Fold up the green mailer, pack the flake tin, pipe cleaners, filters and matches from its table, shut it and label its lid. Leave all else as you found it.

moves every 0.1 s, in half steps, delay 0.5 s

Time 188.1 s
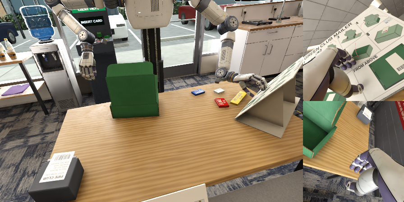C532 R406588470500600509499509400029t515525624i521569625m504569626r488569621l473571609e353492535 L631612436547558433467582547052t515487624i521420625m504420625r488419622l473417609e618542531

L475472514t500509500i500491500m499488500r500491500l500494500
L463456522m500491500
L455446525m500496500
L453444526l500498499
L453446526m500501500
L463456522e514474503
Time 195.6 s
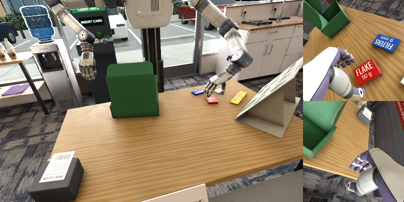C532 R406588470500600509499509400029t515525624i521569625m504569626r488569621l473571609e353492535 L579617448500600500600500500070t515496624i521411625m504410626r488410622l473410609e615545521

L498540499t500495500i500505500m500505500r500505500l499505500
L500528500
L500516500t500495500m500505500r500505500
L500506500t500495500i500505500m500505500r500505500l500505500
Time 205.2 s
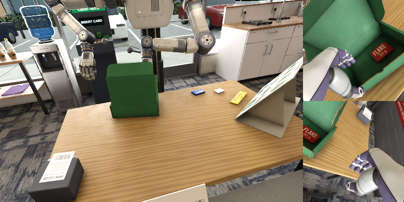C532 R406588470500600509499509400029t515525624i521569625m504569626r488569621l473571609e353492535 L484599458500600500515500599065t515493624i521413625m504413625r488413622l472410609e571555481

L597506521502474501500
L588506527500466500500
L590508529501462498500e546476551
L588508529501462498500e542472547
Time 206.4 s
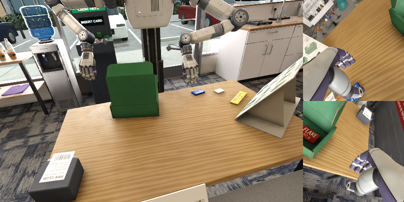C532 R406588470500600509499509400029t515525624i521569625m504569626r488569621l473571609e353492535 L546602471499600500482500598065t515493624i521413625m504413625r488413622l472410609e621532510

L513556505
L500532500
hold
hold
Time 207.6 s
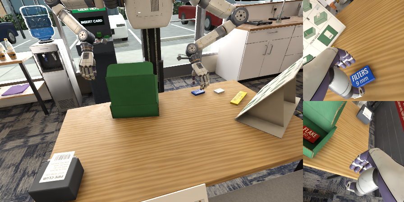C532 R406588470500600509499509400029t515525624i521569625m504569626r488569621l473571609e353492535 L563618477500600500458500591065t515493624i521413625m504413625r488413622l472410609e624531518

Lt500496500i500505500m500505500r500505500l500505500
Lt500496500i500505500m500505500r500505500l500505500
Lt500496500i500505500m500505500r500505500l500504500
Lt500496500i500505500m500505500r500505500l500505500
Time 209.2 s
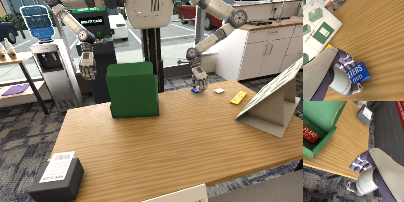C532 R406588470500600509499509400029t515525624i521569625m504569626r488569621l473571609e353492535 L563622477500600500459500591041t516482624i521426625m504426625r487427622l472428609e623532517

L426492475502536501500
L417494471500538500500
L411492469500538500500
L409492468500538500500r501501500e457532446
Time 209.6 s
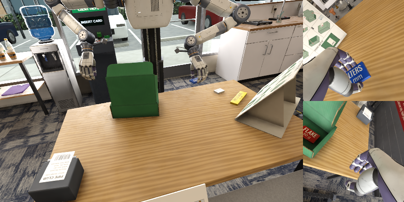C532 R406588470500600509499509400029t515525624i521569625m504569626r488569621l473571609e353492535 L557605475500600500463500593040t516482624i521427625m504427625r487427621l472430609e625528516

L412492471500536500500e456524444
L414494472499536502500e455520445
L413494474499528502500e445526448
L409496479500518500500e432534449
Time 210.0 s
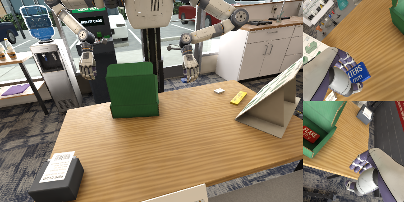C532 R406588470500600509499509400029t515525624i521569625m504569626r488569621l473571609e353492535 L542602469500600500488500599040t515482624i521427625m504427625r487427621l472430609e619533508

L401496484500504500500e412546452
L394498486500492500500e394554458
L390498489500484500500e382554466
L395500488500482500500e379544473
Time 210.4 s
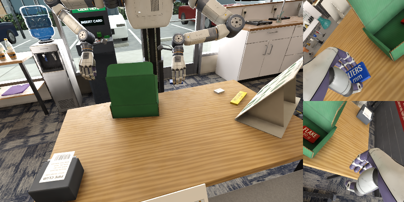C532 R406588470500600509499509400029t515525624i521569625m504569626r488569621l473571609e353492535 L523600463500600500515500599040t515482624i521427625m504427625r488427622l472430609e610539497

L398506481499480502500e382536479
L407512467499480502500e390526484
L438530445500484500500e421512488
L470552430500488500500e456502491
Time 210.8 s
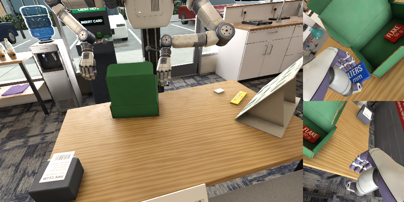C532 R406588470500600509499509400029t515525624i521569625m504569626r488569621l473571609e353492535 L503599459500600500520500598040t515482624i521427625m504427625r488427622l472430609e592549486

L493576441e480504503
L502592462e488510513
L505584483e491512516
L504564491e493512512
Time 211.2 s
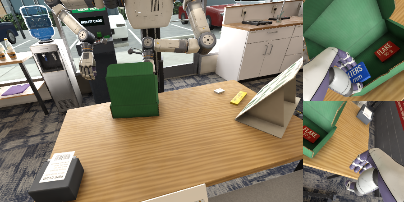C532 R406588470500600509499509400029t515525624i521569625m504569626r488569621l473571609e353492535 L481601454500600500507500600040t515482624i521427625m504427625r488427622l472430609e567556481

L501542498e494508509
L500528500
L501514498
L503508499t501491499i500505499m500502500r500501500
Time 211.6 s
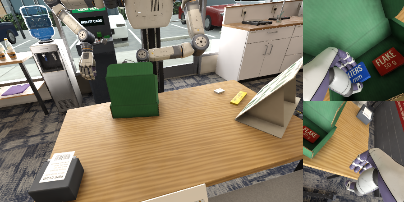C532 R406588470500600509499509400029t515525624i521569625m504569626r488569621l473571609e353492535 L477615443500600501501499600040t515482624i521427625m504427625r488427622l472430609e560558481

Lt500497500i500502500m500501500
L500502500t500501500i500499500m500499500r500499500l500499500
Lt500503500i500497500m500497500r500497500l500496500
Lt500505500i500495500m500495500r500494500l500494500
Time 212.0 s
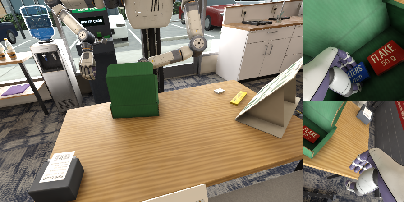C532 R406588470500600509499509400029t515525624i521569625m504569626r488569621l473571609e353492535 L477625442500600501501499600040t515482624i521427625m504427625r488427622l472430609e558559483

Lt500508500i500491500m500492500r500491500l500485500
Lt500505500i500493500
Lt500502500
hold
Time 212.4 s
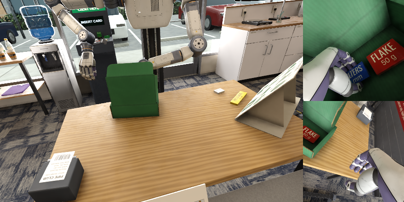C532 R406588470500600509499509400029t515525624i521569625m504569626r488569621l473571609e353492535 L477626442500600500501500600042t515483625i521426626m504426625r488427622l472430609e558560484

hold
hold
hold
L500472504
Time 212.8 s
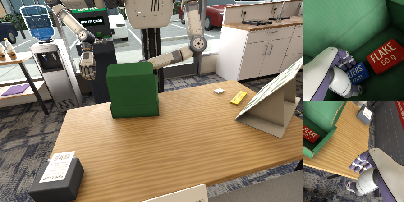C532 R406588470500600509499509400029t515525624i521569625m504569626r488569621l473571609e353492535 L477627442500600500501500600054t515489625i521419626m504420625r488419622l472419610e558560484

L501442507
L500414511e516484483
L502404522t500501500i500499500m500498500r500498500l500499500e514484480
L503410546500504500500e517490490
L512428567501508498500e525496501
L548454564501514498500e559492508
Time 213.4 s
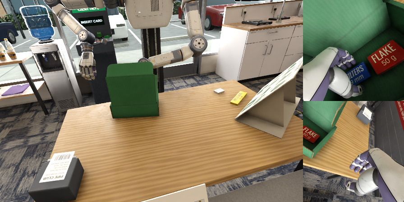C532 R406588470500600509499509400029t515525624i521569625m504569626r488569621l473571609e353492535 L477623442499600500501500600057t515489625i521417626m504417625r488417622l472414609e559559483

L582478548500518500500e597482515
L605494529500520500500e621470520
L612498517500520500500e626458524
L613502508503516499500e625448533
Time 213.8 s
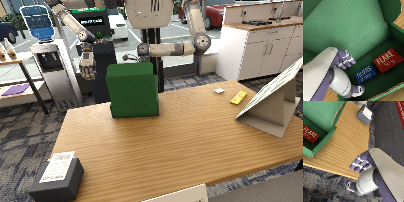C532 R406588470500600509499509400029t515525624i521569625m504569626r488569621l473571609e353492535 L478604449499600500503500600059t515490625i521416626m504416625r488415622l472413609e562557480

L612502506503512499500e619440541
L604502503e603440543
L601504500500498500500e589444546
L595504495500484500500e567456544
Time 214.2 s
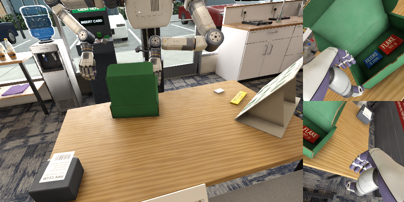C532 R406588470500600509499509400029t515525624i521569625m504569626r488569621l473571609e353492535 L495599458499600499516501599060t515490625i521416626m504415625r488415622l472413609e580553483

L593504494500470500500e552464542
L596504491500464500500
L603504490500464500500
L610504490500466500500
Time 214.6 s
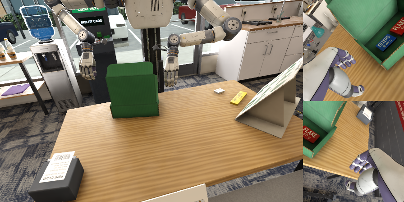C532 R406588470500600509499509400029t515525624i521569625m504569626r488569621l473571609e353492535 L518600459500600500523500597060t515490625i521416626m504415625r488415622l472413609e605541492

L611504491501466498500
L611506491501466498500
L611506491500466500500e532444534
L610504490500466500500
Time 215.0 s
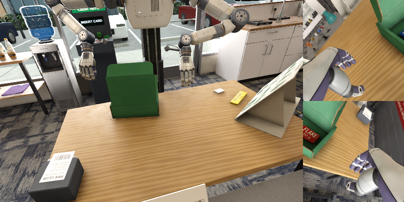C532 R406588470500600509499509400029t515525624i521569625m504569626r488569621l473571609e353492535 L539600458499600500502500600060t515490625i521416626m504415625r488415622l472413609e617533501

L612502489500464500500
L612506489501464498500
L612504489501466498500
L612504489500466500500
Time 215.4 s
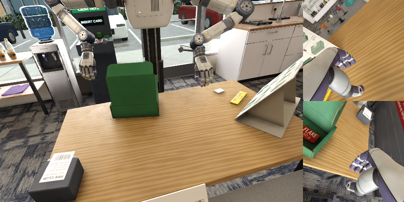C532 R406588470500600509499509400029t515525624i521569625m504569626r488569621l473571609e353492535 L562601456500600500477499597060t515490625i521416626m504415625r488415622l472413609e626522511

L610504490498464499500
L589506492500464500500
L569510493501466498500
L561532494501478498500
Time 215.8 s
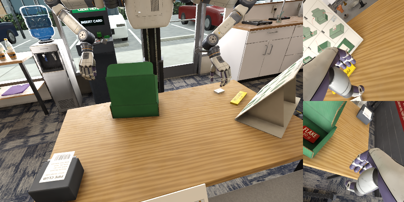C532 R406588470500600509499509400029t515525624i521569625m504569626r488569621l473571609e353492535 L586602454500600500453499588060t515490625i521416626m504415625r488415622l472413609e631512518

L558556495
L540564497
L513556499
L500534500
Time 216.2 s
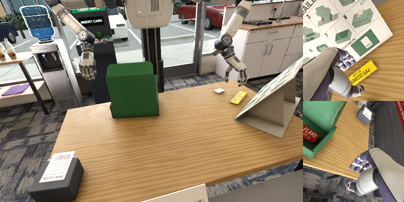C532 R406588470500600509499509400029t515525624i521569625m504569626r488569621l473571609e353492535 L607603452499600500432499573060t515490625i521416626m504415625r488415622l472413609e633505522

L497512501
hold
hold
L499520502e496508490
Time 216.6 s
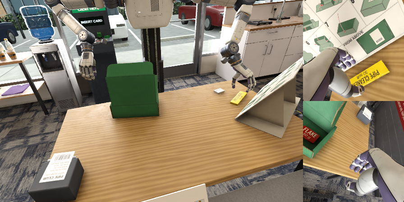C532 R406588470500600509499509400029t515525624i521569625m504569626r488569621l473571609e353492535 L617614451500600501427499569060t515490625i521416626m504415625r488415622l472413609e632509520

L501540503
L500546500
L502540501t500495500i500504500m500505500r500505500l501505500
L500528500
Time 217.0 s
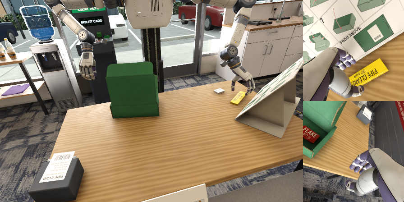C532 R406588470500600509499509400029t515525624i521569625m504569626r488569621l473571609e353492535 L616617451500600500427500569060t515490625i521416626m504415625r488415622l472413609e631512519

L499516502i500505500m500505500l500504500
Lt500496500i500505500m500505500r500505500l500504500
Lt500496500i500505500m500505500r500505500l500504500
Lt500496500i500505500m500505500r500505500l500504500
